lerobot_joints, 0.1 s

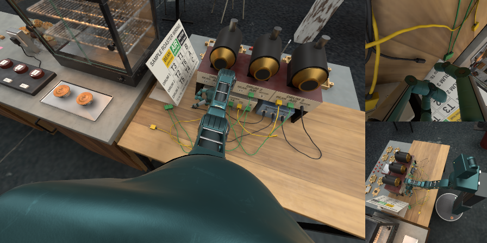R joints -1 45 50 2 -96 -92, 604 109 54, -4 67 -74, -4 74 67, 42, tips 0 29 107, 25 14 153, -26 15 153. Torso joints 723. Base. Head 19 60. Camera 93 22 741, 47 16 -87, 33 -94 0
{"j1.pos": -0.7, "j2.pos": 45.3, "j3.pos": 50.3, "j4.pos": 2.0, "j5.pos": -95.9, "j6.pos": -92.4, "grip.pos": 29, "thumb_x.pos": 0.0, "thumb_y.pos": 29.3, "thumb_z.pos": 106.5, "index_x.pos": 25.1, "index_y.pos": 14.5, "index_z.pos": 152.6, "middle_x.pos": -25.9, "middle_y.pos": 14.9, "middle_z.pos": 152.7, "t1.pos": 723.4, "forward.pos": 0.0, "left.pos": 0.0, "turn_left.pos": 0.0, "pan.pos": 19.1, "tilt.pos": 60.3}

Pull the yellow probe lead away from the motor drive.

{"j1.pos": -0.5, "j2.pos": 45.0, "j3.pos": 49.5, "j4.pos": 2.7, "j5.pos": -94.5, "j6.pos": -92.6, "grip.pos": 29, "thumb_x.pos": 0.0, "thumb_y.pos": 29.2, "thumb_z.pos": 106.2, "index_x.pos": 24.8, "index_y.pos": 14.4, "index_z.pos": 152.1, "middle_x.pos": -26.2, "middle_y.pos": 15.0, "middle_z.pos": 152.0, "t1.pos": 723.4, "forward.pos": 0.0, "left.pos": 0.0, "turn_left.pos": 0.0, "pan.pos": 19.1, "tilt.pos": 60.3}
